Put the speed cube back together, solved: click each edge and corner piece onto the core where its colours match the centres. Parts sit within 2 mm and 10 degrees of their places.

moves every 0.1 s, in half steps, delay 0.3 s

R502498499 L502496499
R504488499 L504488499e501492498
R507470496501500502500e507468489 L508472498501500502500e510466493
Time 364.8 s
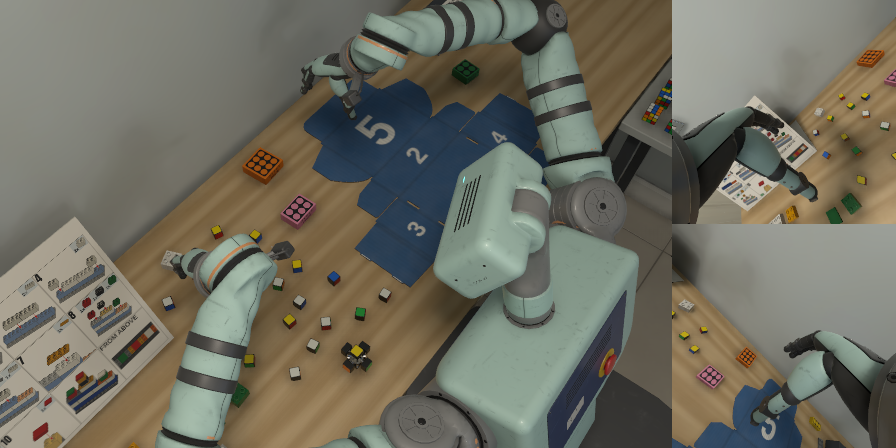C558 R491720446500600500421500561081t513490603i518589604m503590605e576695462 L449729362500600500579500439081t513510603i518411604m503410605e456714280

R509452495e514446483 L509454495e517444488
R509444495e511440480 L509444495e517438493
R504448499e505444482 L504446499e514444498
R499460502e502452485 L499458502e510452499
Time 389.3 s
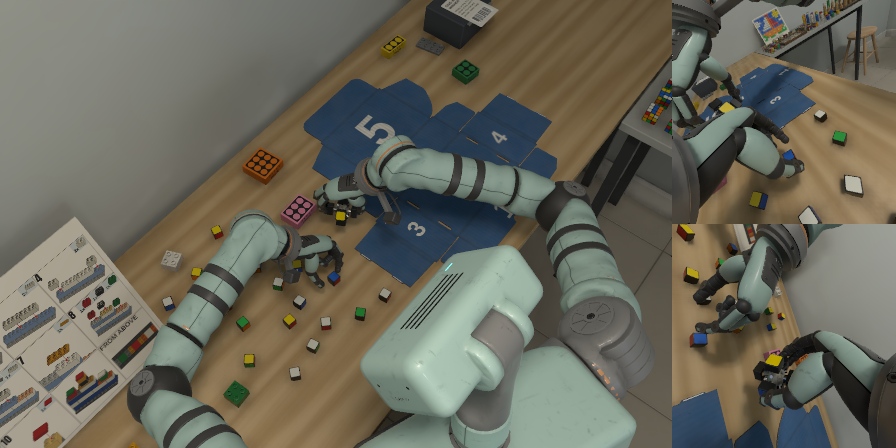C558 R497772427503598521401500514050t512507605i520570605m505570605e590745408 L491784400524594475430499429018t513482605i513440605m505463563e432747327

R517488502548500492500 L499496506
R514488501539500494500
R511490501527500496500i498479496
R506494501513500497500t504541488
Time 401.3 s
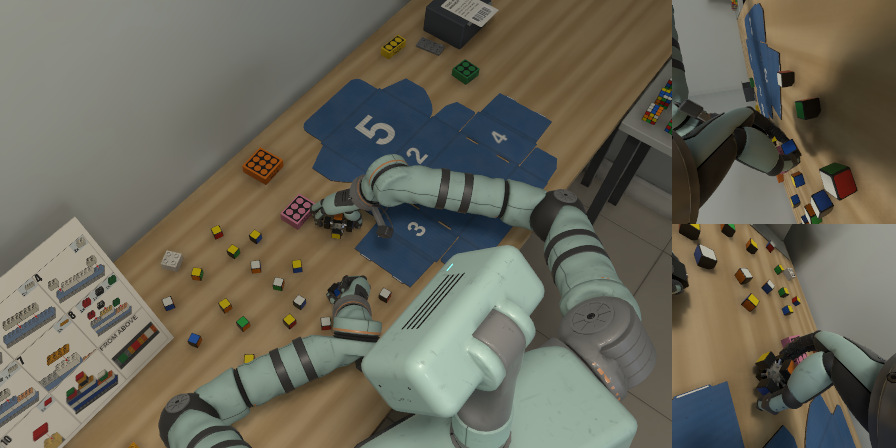C558 R495792432502599511401500514058t513504605i520574605m506575605e588750407 L495794394442568545439500421005t513473604i514447605m505463553e440764322

R500496497499500498500t503542489i498482497m499484495 Lt500502500i500498500
R500494497t504545486i498478497m499480495 L503486495t500502500i500498500
R500488497500500500500t505545484i498474495m500477494 L504470492499498498500t500504500i500496500
R501470494501502502500t507542482i496462491m501488497 L492456491495496494500t500505500i500497500m500500502e491486505
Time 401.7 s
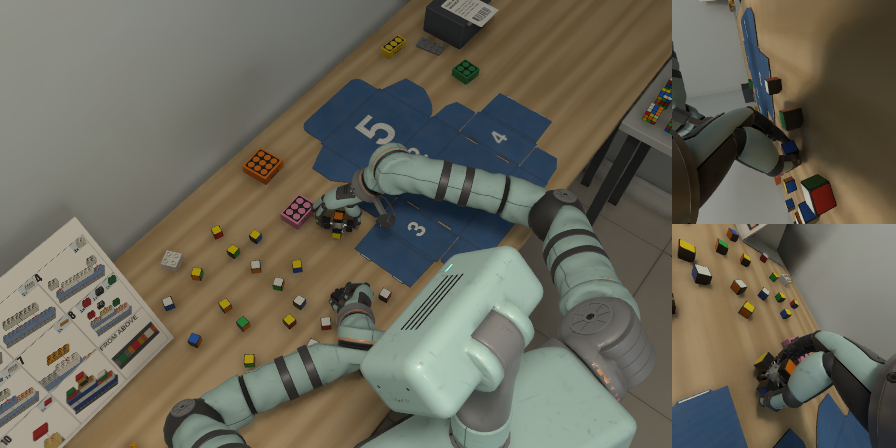C558 R495792432499600500401499514051t512508605i520571605m505571605e588749407 L496797393442567546438500421008t513475604i514445605m505463553e442767321

R497452487501506504500 L474448493492492484500t500505500i500497500m500500505e473476499
R490442462502518509500t507538485i495468494m500492498 L441456497486488470500m500500505
R482444437504530512500t506531490i494473496m500495499 L413468501481484461500i499499500m500500505
R475466415502540509500t506524493i494476497m500498500 L400478501479480455500i499499500m500500504
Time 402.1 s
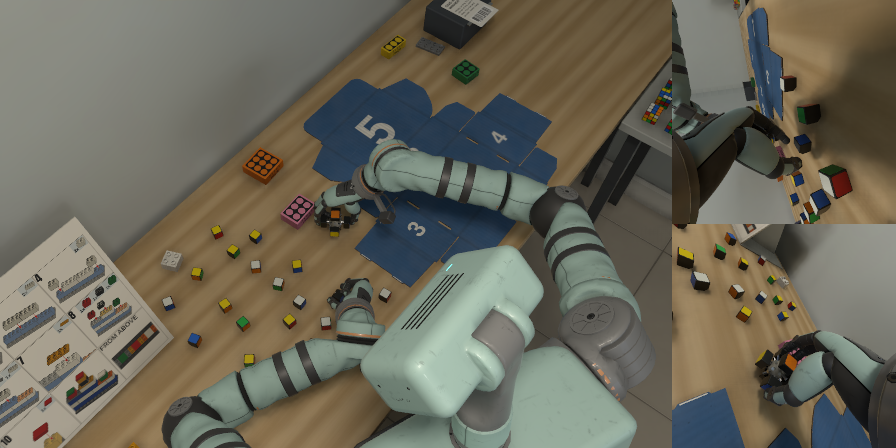C558 R495788431499600500401499515041t511514604i523575605m505560603e588748407 L495791392443570543440500420014t513479604i513441605m505463555e441766321

R471492405500548503500t506519496i495478498m501501501 L400486501481480454500m500500503
R471516410496546495500t505516497i497480499m501503501 L418492500487486462500
R474532423491538489500t503515497i497481499 L443494500491490474500m500500501
R484526449492524491500t502519496i497477497m501502500 L472496500496494485500t500501500
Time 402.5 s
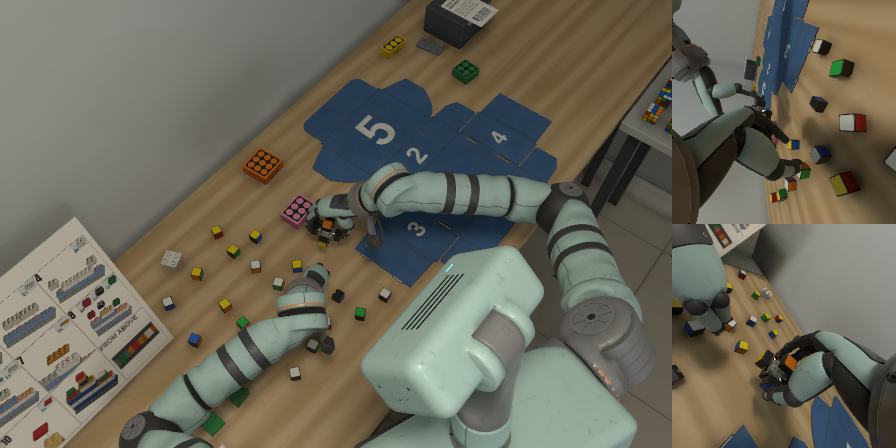C558 R490779416493600503408492539042t512513604i521576605m504560604e589746408 L476785392464590525452505412017t513481604i513440605m505464561e428758314

R493514472496512495500t503528492i496470495m501497499
R499504486t505540485i496463492m500490497
R501498492t505542483i496462491m500490497
Rt505543482m500490497
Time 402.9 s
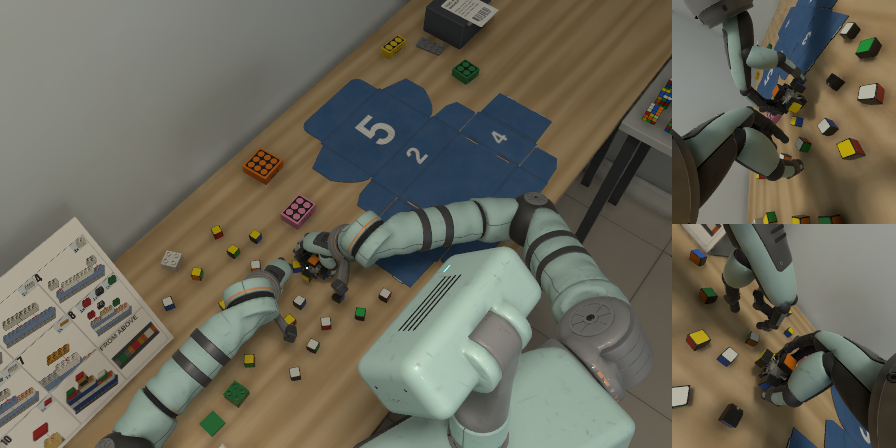C558 R486785402499600501420499560043t513513604i521576605m505561604e578751406 L466785392479596518459508409017t513482604i513439605m505464562e421754305

Rt505542483i496466493m501493498
Rt505537487i496470495m501495499
Rt505531491i496473496m501498500
Rt504523495i496477498m501502501
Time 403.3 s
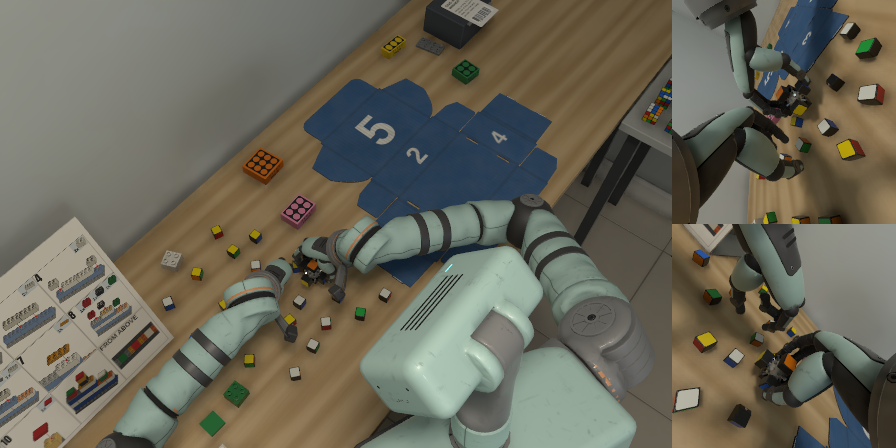C558 R485785401500600500421500561041t513513604i522575605m504558603e576751405 L466785392479596518459508409018t512482604i513439605m505464562e421754305

Rt504517497i496480498m501504501
Rt503513498i496482499m501505501
R504496499t502509499i497484499m501506501
Rt502514498i497477498m501504501
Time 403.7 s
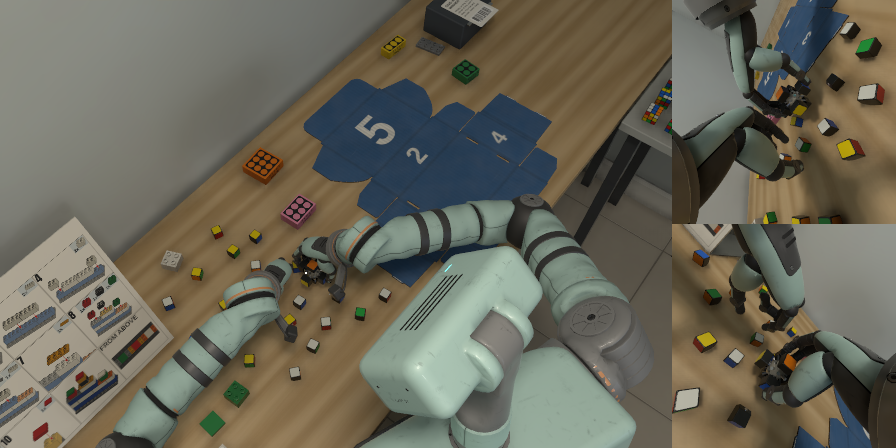C558 R485785401500600500421500561043t513513605i521576605m505560605e576751405 L466785392479596518459508409018t512482604i513439605m505464562e421754305

Rt503524494i497473496m501498499
Rt504537488i497468494m501489497
Rt505546481i497464491m500485495
R502498512498496501500m500487496 L493496504
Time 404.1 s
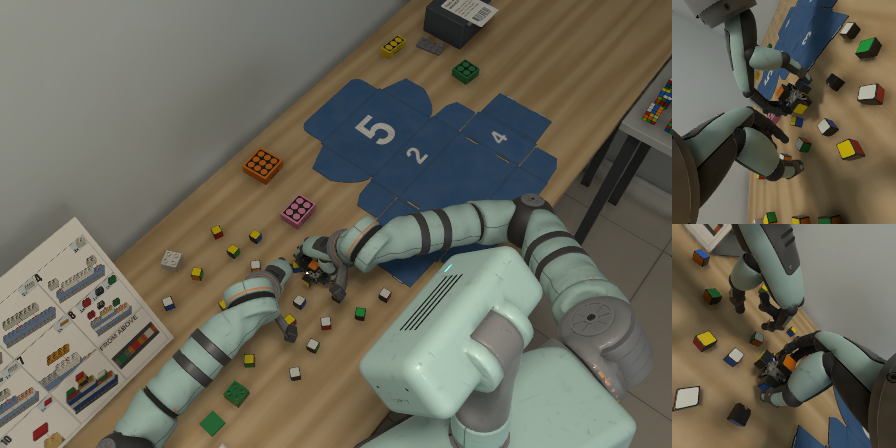C558 R486785401500600500421500561045t514511605i520574605m505563605e576751406 L466785392479596518459508409018t512482604i513439605m505464562e421754305

R503500536496488501500m500493498 L479494512
R508504561494480502500t503524494i496481498m500497499 L470492517
R510508582493474504500t501500500i499500500m500500499 L468492518
R509514578494476505500t501499500i499501500m500501500 L476494515
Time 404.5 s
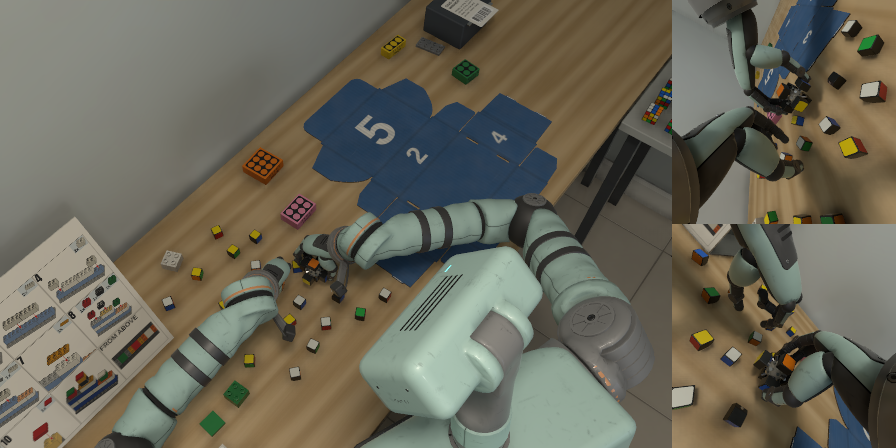C558 R486786403500600499419500559041t513512605i523574605m505558604e577751406 L465785393479596518459508409018t512482604i513439605m505464562e421754305

R508522548497484503500t501498500i500501500m500501500 L489496506
R505520522498492501500t500499500i500502500m500502500 L499496498
R502514506t500498500i500502500m500503500
R502506499t500491500i499508500m500514501
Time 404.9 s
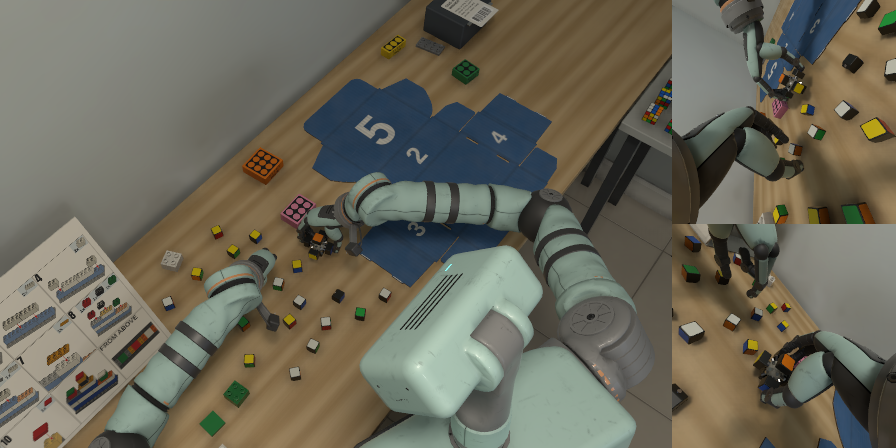C558 R487789419498600493410501544046t513510605i522576605m505559604e583749407 L459784396479596518459508409018t512482604i513439605m505464562e420752305

Rt500488499i498511499m500520501
R500498497t500488500i498510499m500519501
Rt500493500i499505499
Ri499500500
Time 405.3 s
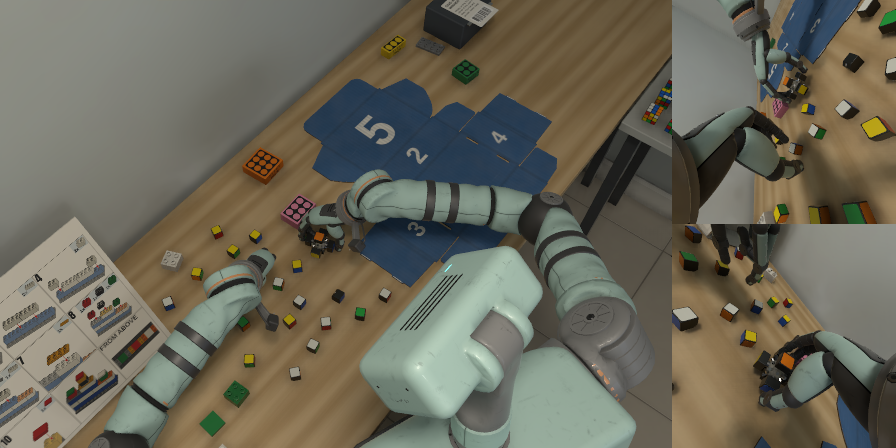C558 R487792421498600493409501542058t513505605i522582605m505567605e583751406 L459784396479596518459508409018t512482604i513439605m505464562e420752305

Ri500497501
Ri500496501m500501500
Ri500496501
Ri500497500
hold
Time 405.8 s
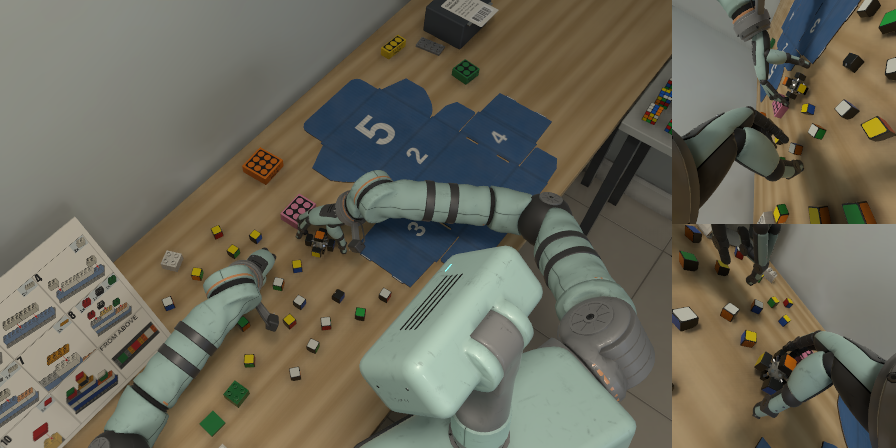C558 R487792421498600493409501542077t513495605i520588605m505582605e583751406 L459784396479596518459508409018t512482604i513439605m505464562e420752305

hold
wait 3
R502486499
R500468497
R499452496504498499500t500503500i500498500m500498500
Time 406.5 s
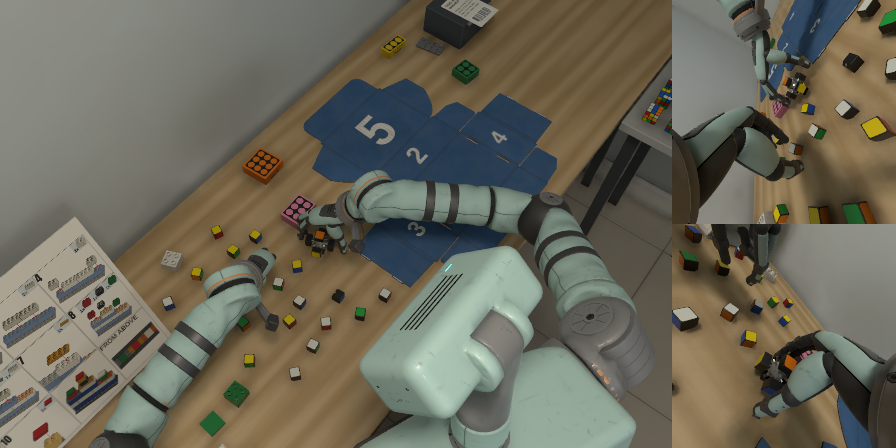C558 R487792421498600493409501542076t513495605i520583605m505583605e583751406 L459784396479596518459508409018t512482604i513439605m505464562e420752305

R496436495510494497500t500514502i499492501m500493500
R495440494510494497500t500503500i500497500m500498500
R495462494507496499500t500499499i500501500
R496482495504498499500i500503500m500503500
